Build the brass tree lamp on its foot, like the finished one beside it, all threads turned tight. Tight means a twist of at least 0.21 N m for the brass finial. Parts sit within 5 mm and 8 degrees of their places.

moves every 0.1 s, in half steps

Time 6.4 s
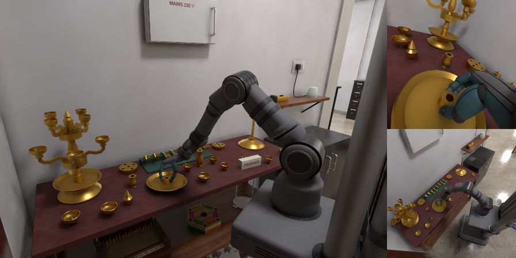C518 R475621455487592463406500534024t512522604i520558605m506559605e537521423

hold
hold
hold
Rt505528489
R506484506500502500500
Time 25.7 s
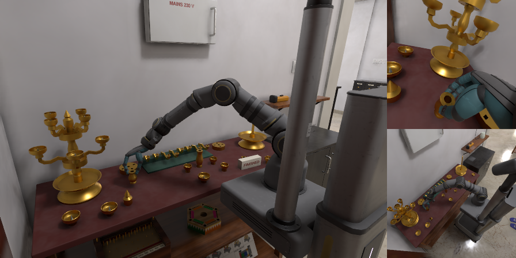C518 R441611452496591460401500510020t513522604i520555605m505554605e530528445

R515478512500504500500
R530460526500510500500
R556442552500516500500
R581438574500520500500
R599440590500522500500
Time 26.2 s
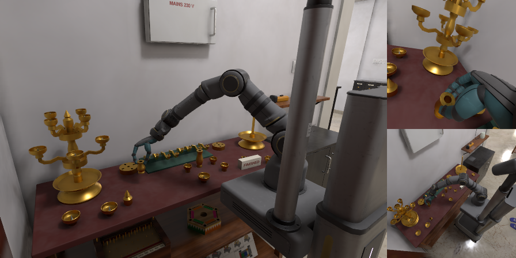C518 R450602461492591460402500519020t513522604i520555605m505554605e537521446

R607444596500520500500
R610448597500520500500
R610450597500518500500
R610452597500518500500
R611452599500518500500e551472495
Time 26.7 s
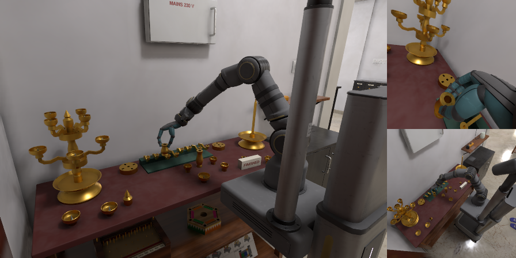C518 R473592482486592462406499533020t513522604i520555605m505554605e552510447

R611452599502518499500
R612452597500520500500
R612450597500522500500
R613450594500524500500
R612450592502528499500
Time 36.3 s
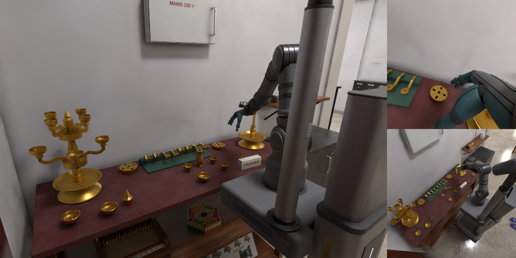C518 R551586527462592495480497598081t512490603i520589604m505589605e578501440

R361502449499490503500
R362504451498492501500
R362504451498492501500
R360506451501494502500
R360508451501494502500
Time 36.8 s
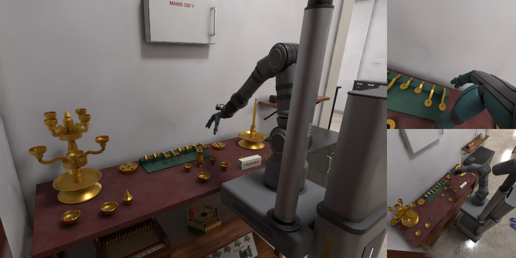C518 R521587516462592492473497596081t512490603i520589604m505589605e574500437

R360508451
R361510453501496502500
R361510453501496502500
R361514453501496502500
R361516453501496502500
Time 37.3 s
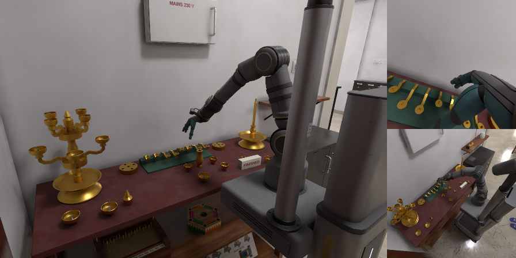C518 R492590506461592491470497595081t512490603i520589604m505589605e561503437

R358518452501494502500
R358520452
R360524451500494500500
R362530451500494500500
R363536452501494502500
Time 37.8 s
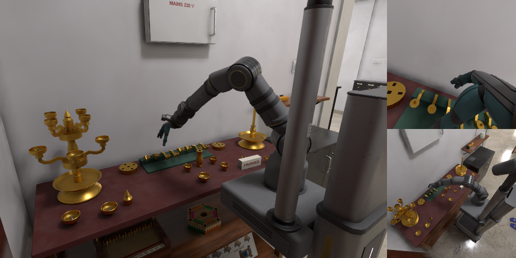C518 R462595496462592489467497594081t512490603i520589604m505589605e539514429

R366542456
R370552456
R377562458
R394578463
R414586473
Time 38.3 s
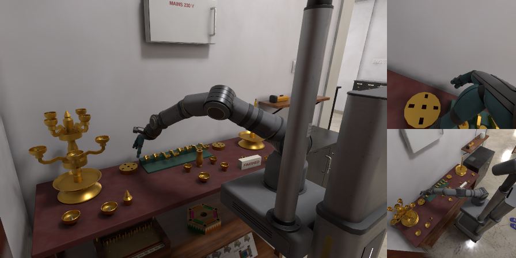C518 R435606487461592489465497594081t512490603i520589604m505589605e521536423

R445580483
R472562493
R491536499
hold
hold
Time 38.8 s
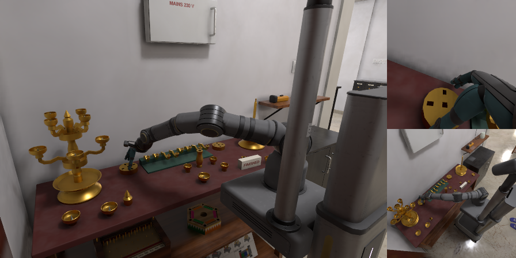C518 R428618484461591489465497594081t512490603i520589604m505589605e517549423

hold
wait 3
R503498503
hold
hold
hold
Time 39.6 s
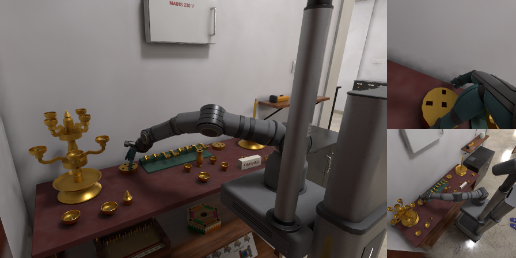C518 R428618485461591489465497594081t512490603i520589604m505589605e517548424

R501512502
R501524502500498500500
R501530502
R501526502
R502518499
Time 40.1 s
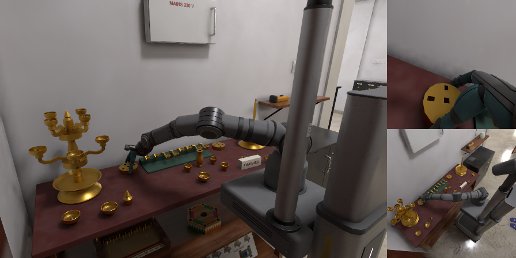C518 R428623485461591488464497593081t512490603i520589604m505589605e516551425

hold
hold
hold
Rt500509501i500495501m500495500
hold
Rt500504501i500494500m500495500
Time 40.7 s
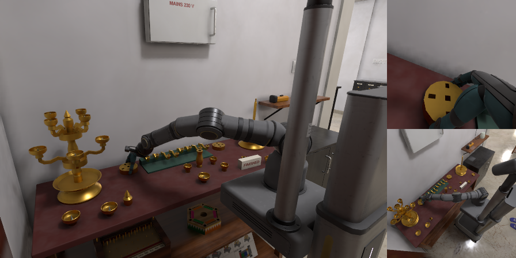C518 R428624485461591488464497593080t513494604i520586605m505586605e516551425

Ri499500500m500495500
Rt501519502i499492502m500492501
Rt502537500i499484503m500485500
Rt503550494i499476502m500478499
Rt503547494i499475502
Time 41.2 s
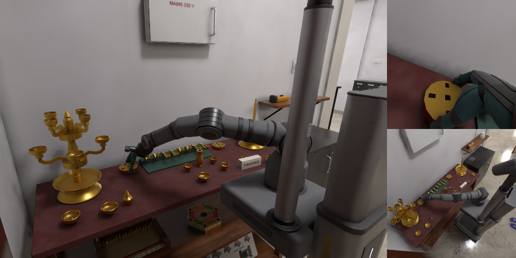C518 R428624485461591488464497593075t513497605i521585605m505585605e516551425

Ri498475502m500477498
hold
R501494502
R501484502
R501474502
R501468502
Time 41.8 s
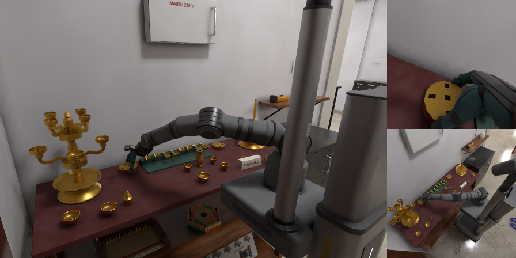C518 R428622485461591488464497593076t511497604i521585605m505585605e516551425

R503470501e500492489
R504474501e500496487
Re499498492
hold
hold
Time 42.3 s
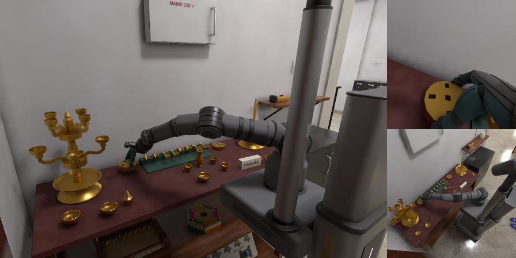C518 R428620485461591488464497593076t511497604i521585605m505585605e517550423

hold
hold
Rt506546494
R502492499
hold
hold
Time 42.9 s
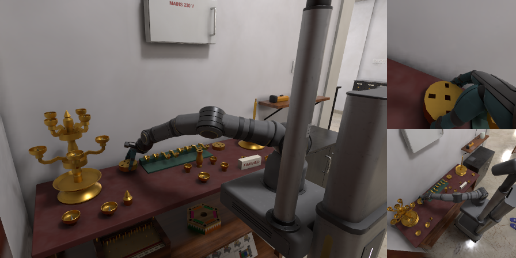C518 R428619485461591488464497593076t512497604i521585605m505585605e517550423

hold
R507470502500502500500
R515444506
R531408517500506500500
R552388528500508500500
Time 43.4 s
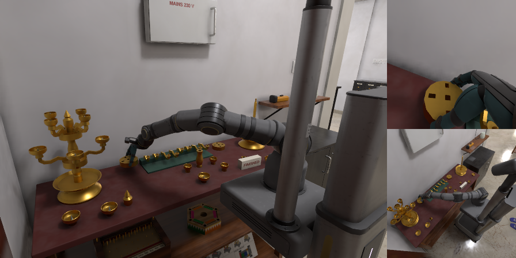C518 R429613486461591489466497594076t512497605i521585605m505585605e518545422

R572380543500512500500
R583382550500516500500
R592388553500520500500
R598394557500522500500
R603400559500526500500
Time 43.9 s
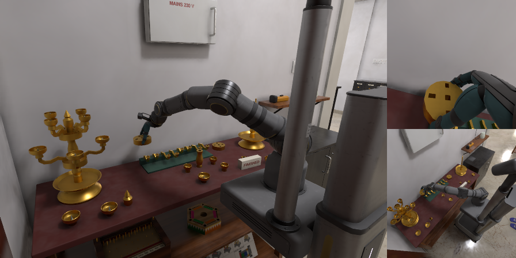C518 R446590496460591494477497597076t513497605i521585605m505585605e526528419

R606406563500528500500
R609412564500530500500
R612416565500530500500
R614420566502528499500
R614422566502526499500t505545494i497474502
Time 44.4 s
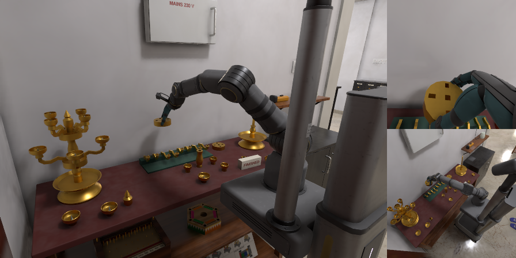C518 R468572509459591502497497600076t512497605i521585605m505585605e534518418

R617428567500522500500
R619432569500518500500e534468518
R622438570
R624442569
R624446571500498500500
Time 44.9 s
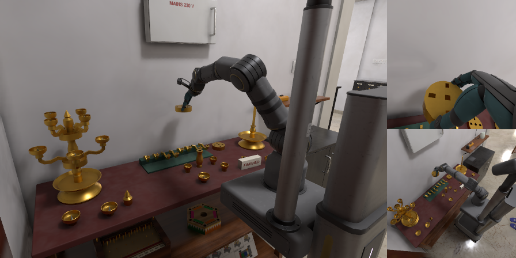C518 R493559524460591507509497600076t514497604i519585605m504584605e543510422

R626450570501494502500
R628454570501490502500t502545494
R630458569503486501500
R632462569502484499500
R632464569502484499500
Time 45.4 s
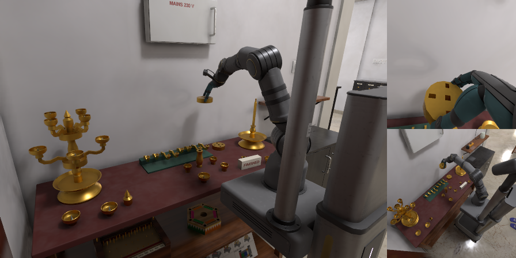C518 R520551538459591504501496600076t512497604i519585605m504585605e557504434

R632468564500484500500e525506561
R634472563501486502500
R637478560501490502500
R639482558501492502500
R642484554
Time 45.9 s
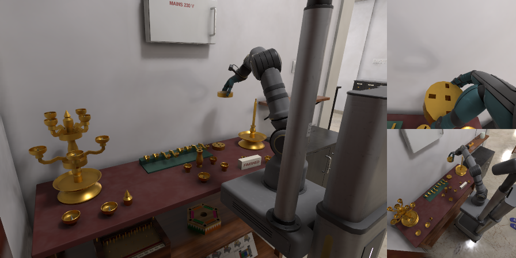C518 R548546552458591500492496600076t511497604i519585605m504584605e563506448

R643488552
R644492548
R642496544502502499500
R638500539
R628504534e561550566
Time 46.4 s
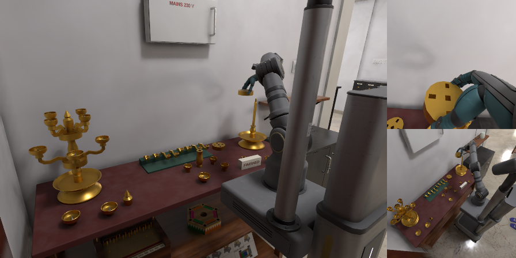C518 R577546562458591500491496600076t511497604i519585605m504584605e573514464

R600508525e551544550
R567510515e537532534
R534506507e522516516
hold
hold
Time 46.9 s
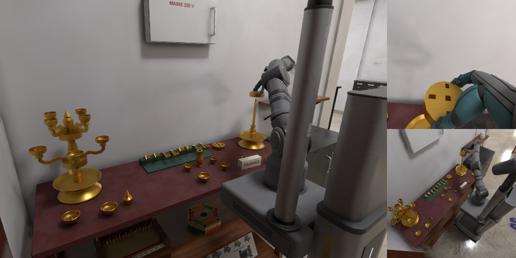C518 R591549565458591500491496600076t511497604i519585605m504584605e580520471

hold
hold
hold
R499494496
hold
R499494496
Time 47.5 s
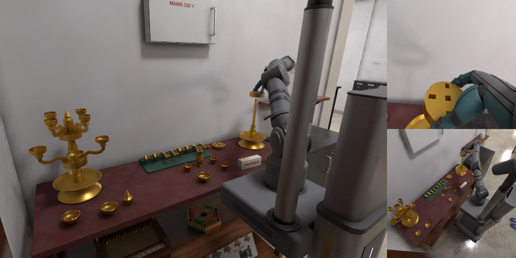C518 R591549565458591500491496600076t511497604i519585605m504584605e580520471

hold
hold
R497504499498500501500
R496516501497500503500
R496526501
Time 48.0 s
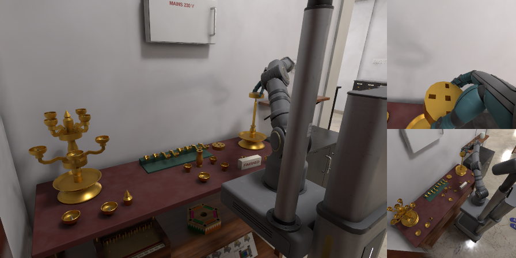C518 R591551565458591499492497600076t511497604i519585605m504584605e580520471

R498532501
R499534498
R499538498
R501546497
R501558497
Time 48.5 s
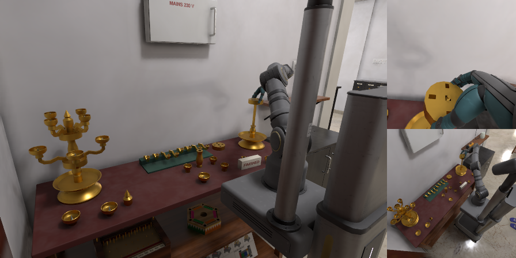C518 R591560566457590499492497600076t511497604i520585605m504585605e579521471

R499578498
R499596498t506544495
R499608498
R499608498e492526520
R499594498
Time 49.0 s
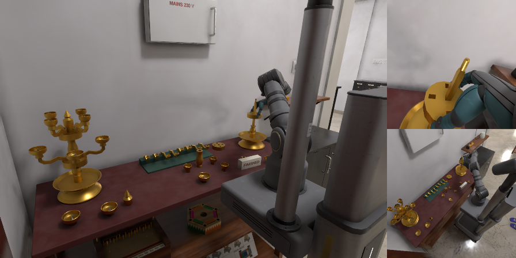C518 R591582566457590499492497600076t512496604i519585605m504584605e578524474

R499576496
R499554496
R499536496
R499520498
hold
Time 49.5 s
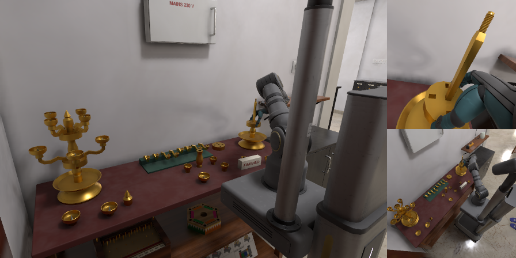C518 R591592566457590499492497600076t512497604i519585605m504585605e577527476

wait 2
R499500496t503534498i499480502m501482499
Rt501512501i500493501m500494500
Rt500499500i500501500m500501500
Rt500499500m500501500
Rt500498500i500501500m500501500
Rt500498500i500501500m500501500
Rt501497500m500502501
Ri499501500m500502501
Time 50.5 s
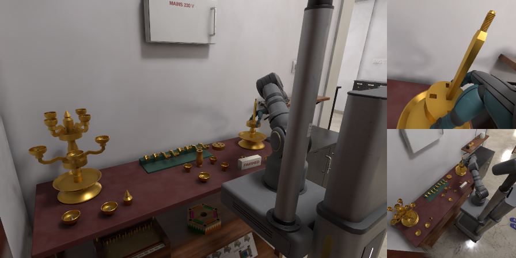C518 R591593565457590499492497600081t512493604i520590604m504589605e577528476

hold
Rm500499500
R500498500t500498499i500499500m500500499
R500486500m501500499
R500472500m501500500
R499464498i501500500m501500500
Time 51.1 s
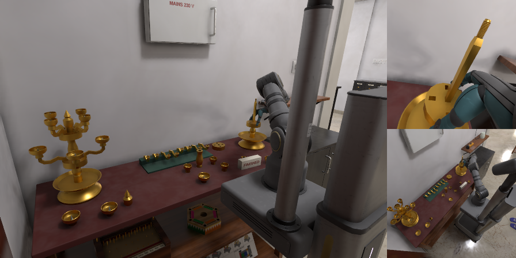C518 R591590565457590499492497600081t512490603i519587605m505590605e577527476

R499464498t501500500
R500476500
hold
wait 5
R501500502
hold
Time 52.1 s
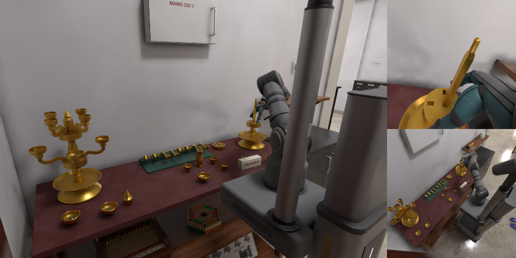C518 R591586565457590499492497600081t513490603i520588605m505589605e577525475

hold
hold
hold
hold
hold
hold
R498500501
hold
hold
R500500500
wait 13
R500474500t500511501i500494500m500494500
R498446501500498500500t500517501i500489500m500488500
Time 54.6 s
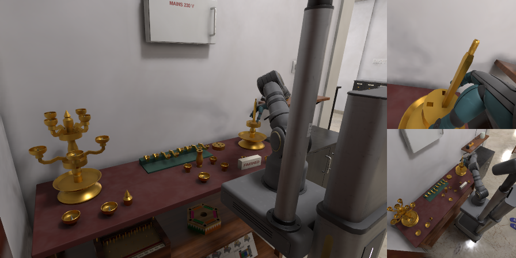C518 R591584566457590499492497600079t513494604i520584605m505587605e577525475

R491406505500490500500t500517501i500488500m500488500
R482382504500484500500t500507500i500489500m500488500
R458382489499476498500t500506500i500494500m500493500
R431398467497474499500i500494500m500495500e480468473
R408428437497470499500t500502500i500499500m501500500e460450452
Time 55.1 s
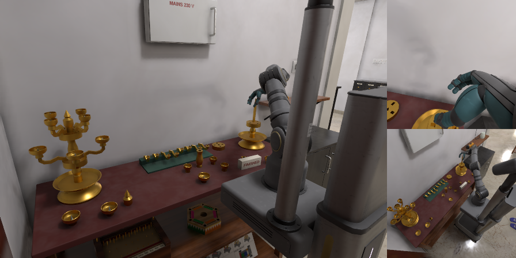C518 R583563563459591493478498597051t513508604i520571605m505573605e578521472

R400454414498470501500t500510500i500496500m500496500e453438432
R397478398500470500500t500501500i500499500m500498500
R397490394500470500500t500506500i500497500m500497500
R397502392497466499500t500496500i500501500
R397508392497466499500
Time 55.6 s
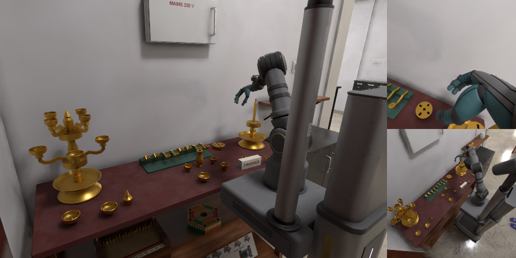C518 R561558541462591484457498590045t513512604i520569605m505570605e570508455

R395516393497464499500i500501500
R394522395499462498500
R393530400499462498500
R393536404499464498500
R392546408497466499500
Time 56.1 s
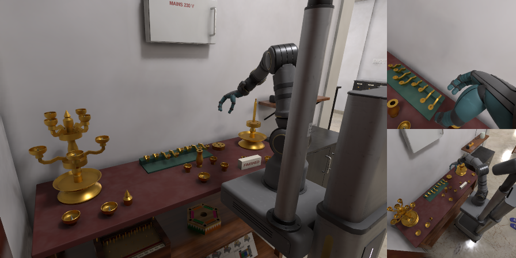C518 R539564519468591474435499576048t513509604i520570605m505570605e572501440

R391554413497466499500
R395566418497468499500
R400576425499472498500
R409592434500478500500
R421606443500484500500e449516518
